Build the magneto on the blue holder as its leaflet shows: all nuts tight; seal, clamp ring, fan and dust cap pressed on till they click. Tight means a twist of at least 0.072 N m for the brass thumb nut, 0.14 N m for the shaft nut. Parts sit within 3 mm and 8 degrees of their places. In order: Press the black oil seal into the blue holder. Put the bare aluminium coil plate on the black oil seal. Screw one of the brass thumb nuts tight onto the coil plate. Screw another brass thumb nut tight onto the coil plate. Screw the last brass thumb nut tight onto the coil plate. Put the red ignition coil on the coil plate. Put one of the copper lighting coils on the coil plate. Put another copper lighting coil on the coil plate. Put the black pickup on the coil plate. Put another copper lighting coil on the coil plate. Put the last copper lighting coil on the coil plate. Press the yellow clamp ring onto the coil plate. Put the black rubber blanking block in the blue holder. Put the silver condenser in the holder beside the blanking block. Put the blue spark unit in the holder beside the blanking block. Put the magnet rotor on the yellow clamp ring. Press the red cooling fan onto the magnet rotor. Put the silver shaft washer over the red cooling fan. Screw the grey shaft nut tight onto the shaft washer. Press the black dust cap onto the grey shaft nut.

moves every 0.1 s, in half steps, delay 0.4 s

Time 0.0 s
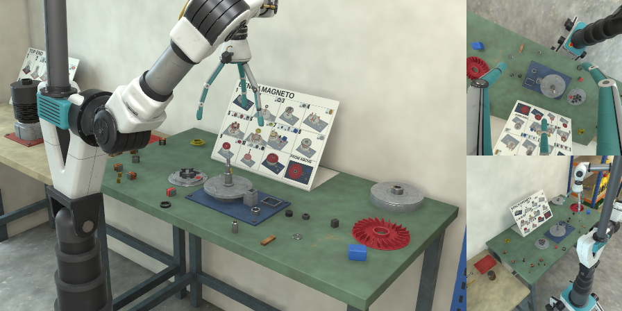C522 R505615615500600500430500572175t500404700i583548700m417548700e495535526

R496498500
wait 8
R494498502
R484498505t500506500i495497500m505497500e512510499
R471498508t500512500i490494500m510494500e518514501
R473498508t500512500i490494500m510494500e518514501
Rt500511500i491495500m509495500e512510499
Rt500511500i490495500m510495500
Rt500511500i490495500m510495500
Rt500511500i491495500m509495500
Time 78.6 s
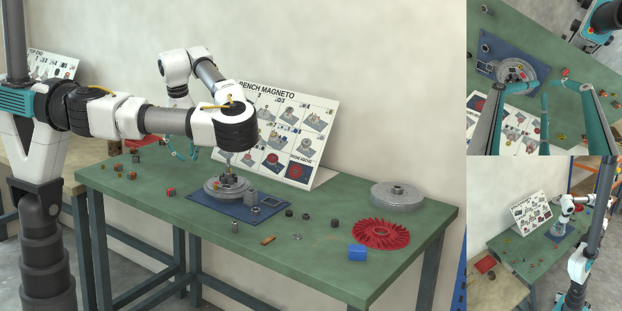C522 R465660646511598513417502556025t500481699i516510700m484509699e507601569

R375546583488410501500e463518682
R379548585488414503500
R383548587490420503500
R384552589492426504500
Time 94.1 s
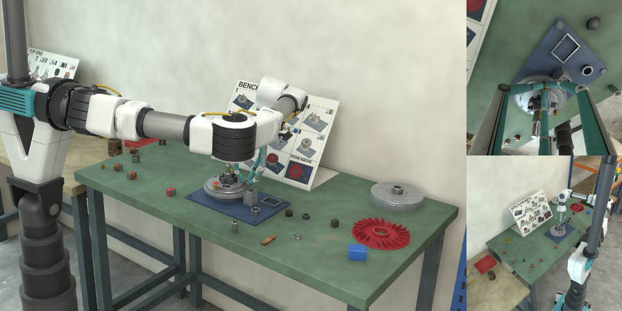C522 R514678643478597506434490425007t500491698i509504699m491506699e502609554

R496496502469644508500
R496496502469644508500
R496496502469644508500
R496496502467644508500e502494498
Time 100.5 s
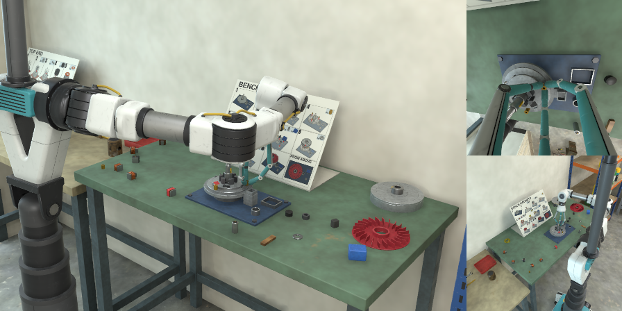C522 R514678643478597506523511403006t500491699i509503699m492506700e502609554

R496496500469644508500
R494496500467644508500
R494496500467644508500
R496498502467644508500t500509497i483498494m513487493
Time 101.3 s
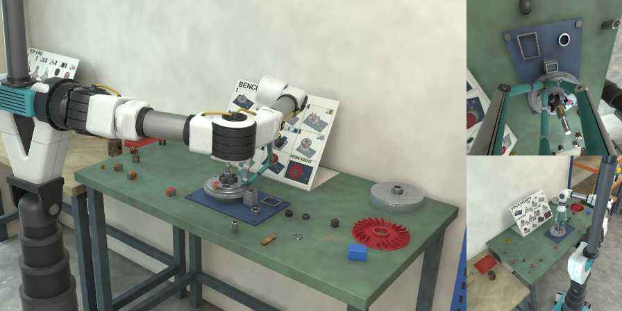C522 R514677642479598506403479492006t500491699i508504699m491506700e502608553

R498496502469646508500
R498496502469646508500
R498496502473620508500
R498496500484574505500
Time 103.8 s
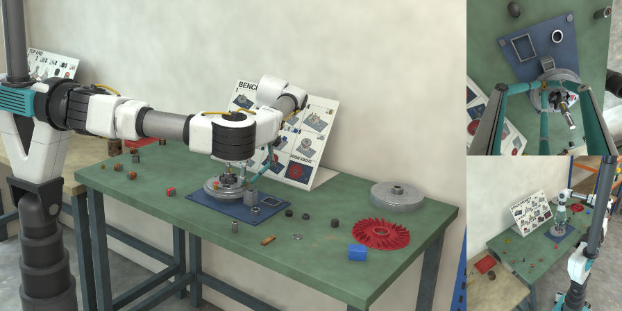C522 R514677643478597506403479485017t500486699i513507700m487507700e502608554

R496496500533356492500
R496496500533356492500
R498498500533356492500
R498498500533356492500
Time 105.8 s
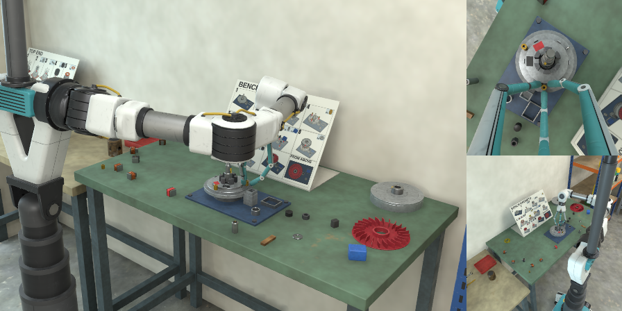C522 R514678643478597506559509580017t500486699i513507700m487507700e502609554

R496498500498508500500t500505500i496497500m505497500
R496498500496524502500m505497500
R496498500486564503500t500501500i496497500m501499499
R498498500478602505500i495498500
R496498500472630506500t500503499i497500499m504498498
R498498500469640508500t500508497i493498497m510494497
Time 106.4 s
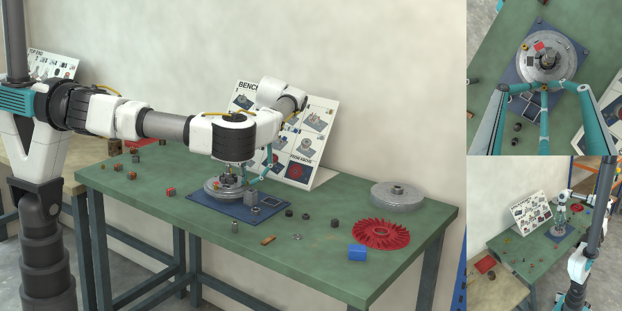C522 R514678643478597506560509580012t500488700i511507700m489506700e502609554

R498498498469644508500t500512496i488496495m515491495
R498498500467644508500t500512496i485495494m515489494
R498496500467644508500m514489494
R498496500467644508500
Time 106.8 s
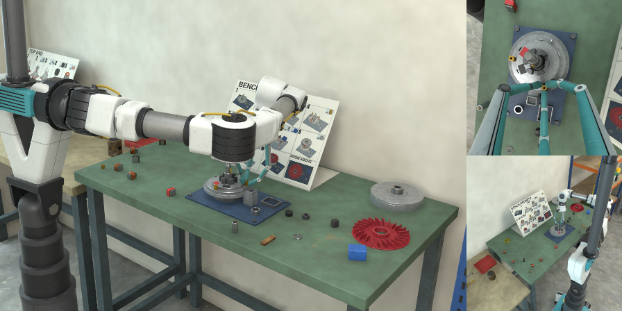C522 R514678643478597506593519530009t500490700i510504700m490507700e502609553

R498496498467644508500i485497495
R496498498467644508500m513488494
R496498498467644508500e502492498
R496498498467644508500
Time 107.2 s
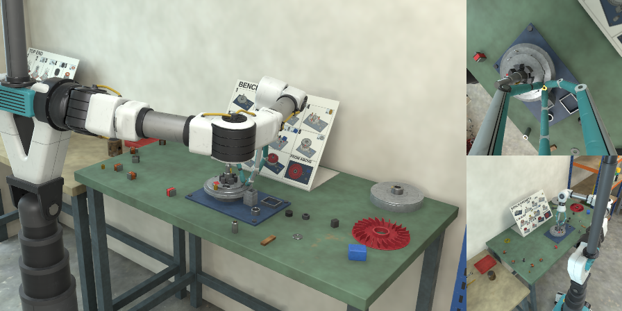C522 R514678643478597506587522457006t500491699i509503699m492506700e502609554

R496496498467644508500
R496496498467644508500
R496498500467644508500i485499495m511485493
R494498500467644508500
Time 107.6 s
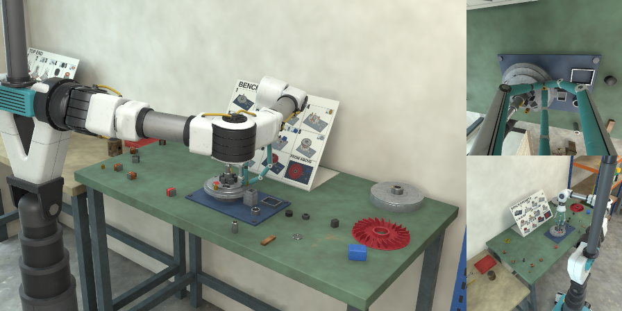C522 R514678643478597506513508401006t500491699i509503698m492506700e502608554

R496498500467644508500
R494498500467644508500
R494498500467646508500i485499495m512484493
R496498500467646508500
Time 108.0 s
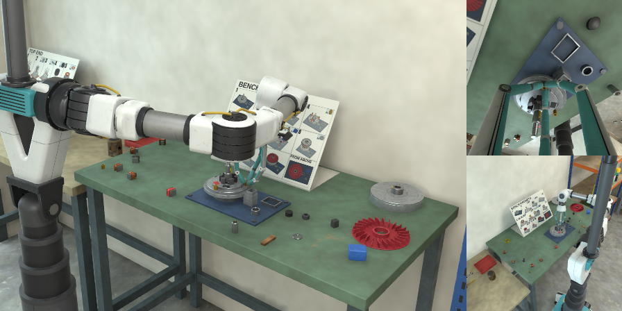C522 R514678643478597506434489425006t500491699i509503699m492507700e502608554

R496498502467644508500
R496498502467644508500
R496498502467644508500
R496498502469644508500
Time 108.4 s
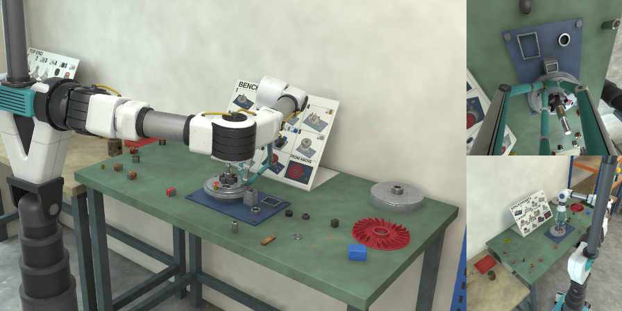C522 R514678642478597506402478503006t500491699i508504699m492506700e502608553

R498498502469644508500
R498498502469636508500
R498498502478598507500i487496495m514488493
hold
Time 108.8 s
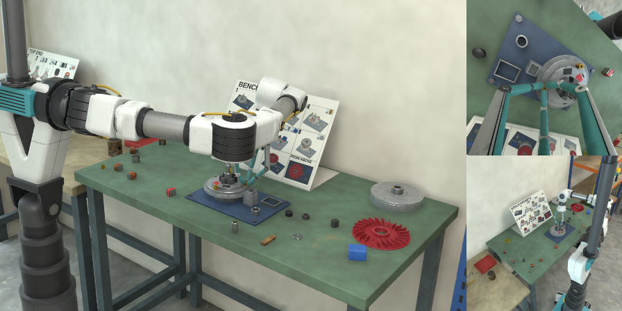C522 R514678642478597505432481571006t500491699i508505699m490504700e502609554

hold
R498498500500504500500
Ri487495495m515489494
hold
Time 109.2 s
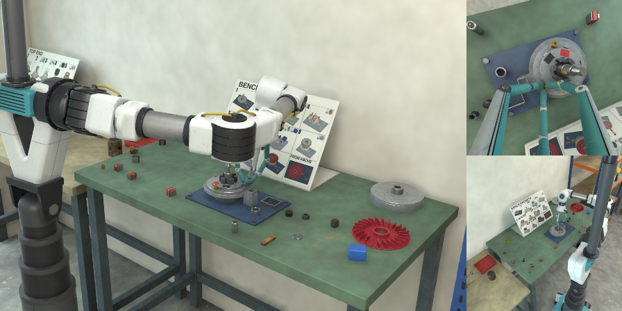C522 R514678643478597505506496600007t500491699i508505699m490504700e502609554

R498496500502496500500t500506498i493498498m508495497
R498496500504486498500t500499500i500501500m500499500
R498494500510458497500i501501500m499500500
R498492500518418495500t500499500m498500500
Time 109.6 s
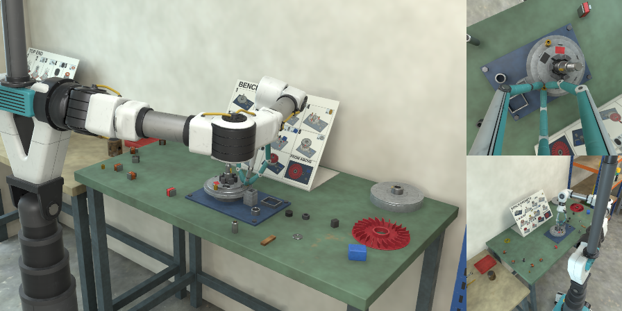C522 R514678643478597506510497599007t500491699i508505699m490504700e502609554

R498492500524384493500t500499500i501501500m498501500
R498494500529366492500t500498500i502501500m498502500e502494500
R496496500531360492500t500497500
R496496500533358492500
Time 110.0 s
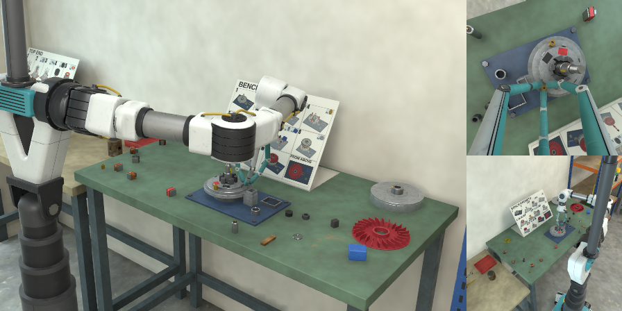C522 R514677643478597506496493600010t500488700i509506699m489505700e502609553

R496496498533358492500i501500500
R498498498533358492500i501500500m500501500
R498498500531358490500
R496496500531358490500i501501500
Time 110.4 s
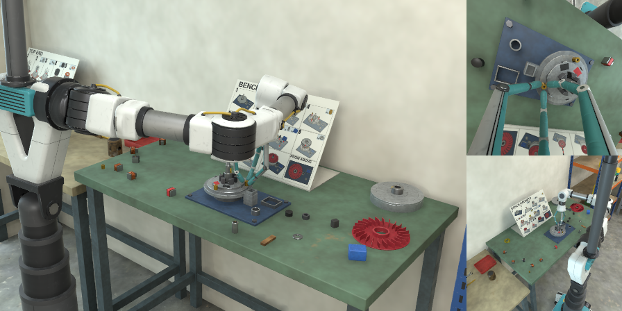C522 R514677643478597506421479558015t500485700i511507699m486506700e502608554

R496496500533358490500
R496498500533358492500m501500500
R498496500533358492500
R498498500531358492500
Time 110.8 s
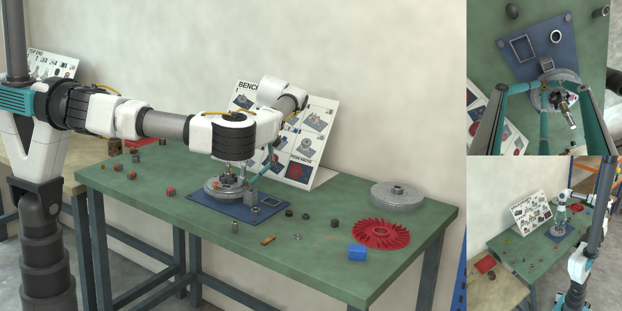C522 R514677643478597506405480477016t500485700i512507699m486507700e502608554

R496498500531358490500
R496498500533358492500
R496496500533356492500
R498496500533356492500
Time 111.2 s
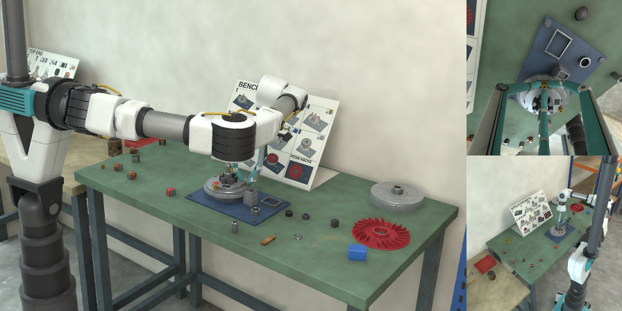C522 R514677643478597506445493417017t500485700i513508699m487507700e502609554

R498496500533358492500
R498496500533358492500
R496498498533358492500e500494498
R496498500533358490500
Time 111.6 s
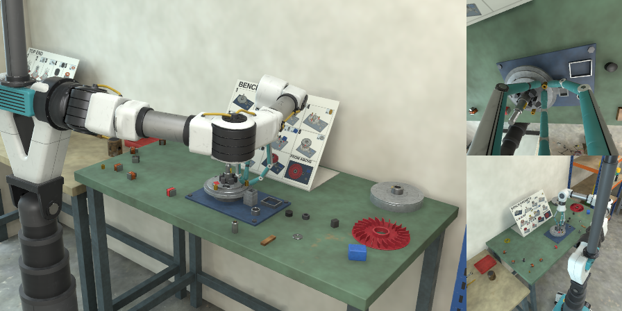C522 R514677643478597506526511404017t500485700i513508699m487507700e502609554

R496498500533358490500
R496498500531358492500
R498500498531358492500
R498502500531358492500
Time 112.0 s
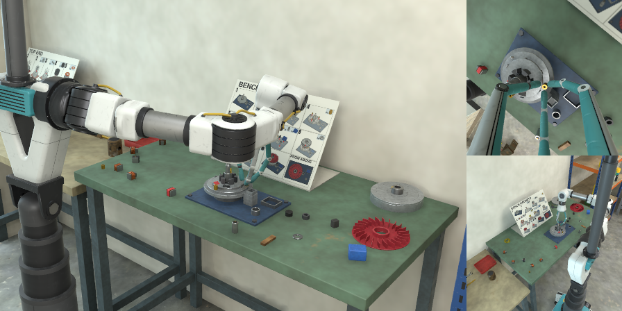C522 R514677643478597506588522458017t500485700i513508699m487507700e502609554

R498504500526382494500
R496502500516426495500
hold
hold
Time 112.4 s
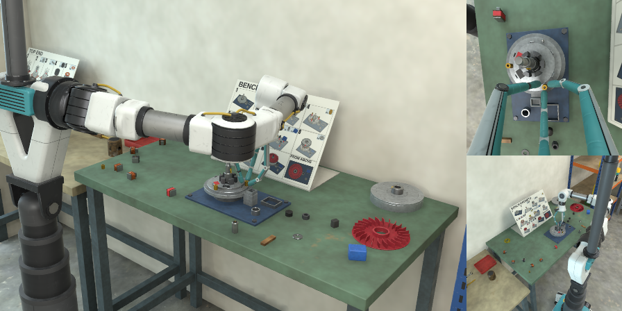C522 R514677643478597506589518541017t500485700i513508699m487507700e502609554

Rm501500499
hold
R502502494498502500500t500503500i498498500m502500499
R502502494498510500500t500506500i496497500m501500500
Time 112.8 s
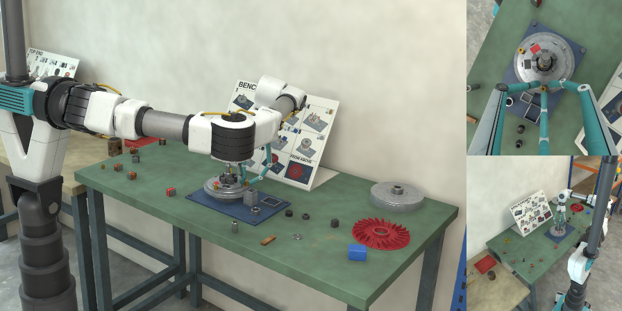C522 R513677643478597506564510576018t500485700i513508699m486508700e502609554

R502502494494526500500
R504500494486564503500t500507499i496498500
R502500496476604505500t500508499i496498500
R500500498470632506500t500507499i499500500
R498498500467642508500t500505498i493499497m506497498
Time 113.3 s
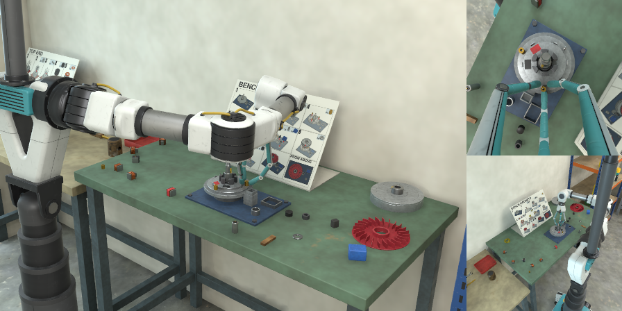C522 R513677643478597506565510575016t500486700i511506699m486508700e502609554

R498500500467646508500t500508496i485496494m512493495
R500500500467646508500t500512495i480493492m516491494
R500498498467646508500t500512495i481494493m513493495
R498498498467646508500
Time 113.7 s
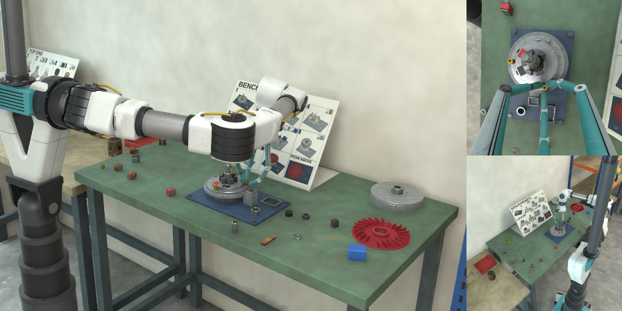C522 R514677642478597506595520523011t500491700i511504700m487508700e502609554

R498498498467648508500i482496494
R498498496465648508500m513492495
R498496496465648508500
R496498496465646508500
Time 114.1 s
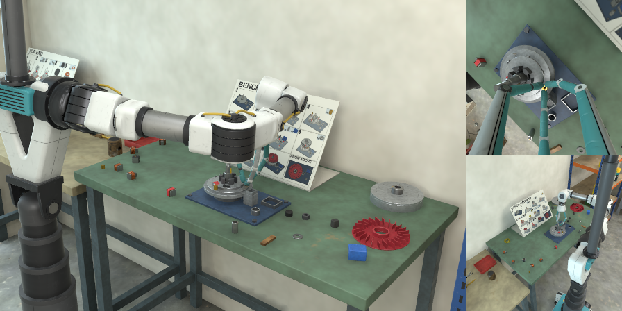C522 R514678643478597506584522450006t500492699i509502699m490506698e502609554

R494498496467646508500
R494498498467646508500i482497494m514492494
R494498498467646510500
R494498498467648510500
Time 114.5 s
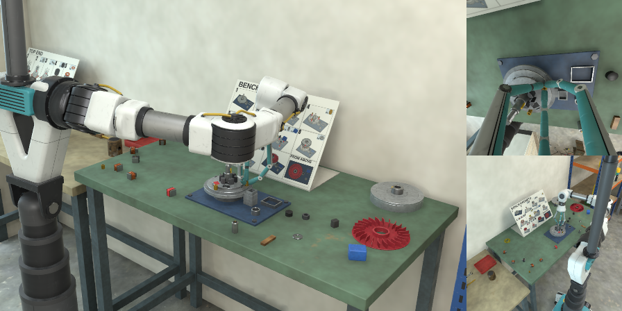C522 R515678643478597506515510402006t500492699i508503699m490506699e502609554

R492496500467648510500e502494500
R492496500467646510500
R492496500467646510500t500509497m515491493
R492496502467646510500
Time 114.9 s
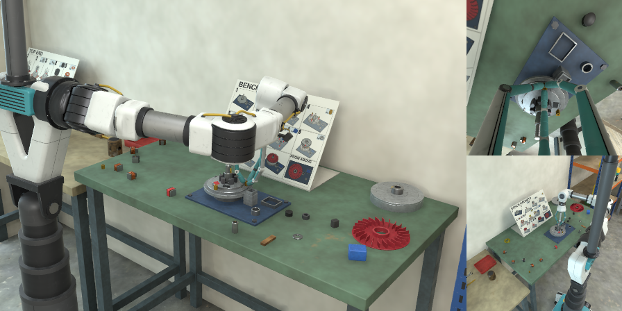C522 R515678643479598506436491424006t500493699i508504699m490506699e502609553

R492496502467648510500
R494496502467648510500
R494496504467646508500i481497493
R494496504469638508500
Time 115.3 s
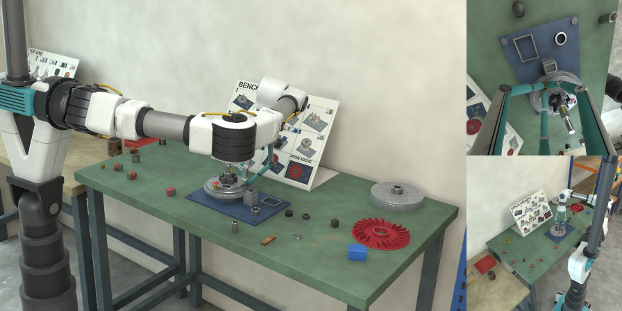C522 R515678642479597506402478501006t500493698i508504699m490507699e502609553

R494496504478600507500i479500493m512489494
hold
Rm511488494
hold
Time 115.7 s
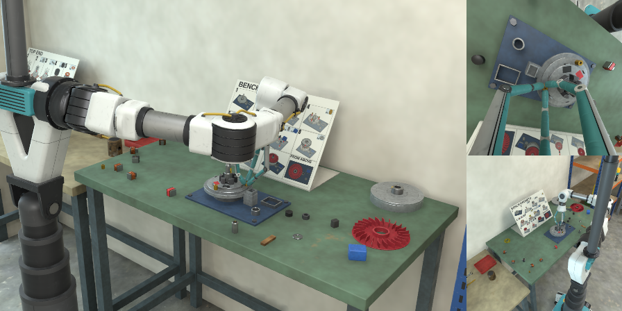C522 R515678642478597506439482577006t500493698i509503699m491508699e502609553

hold
Ri479503493m512486494
R498498500500500500500
hold
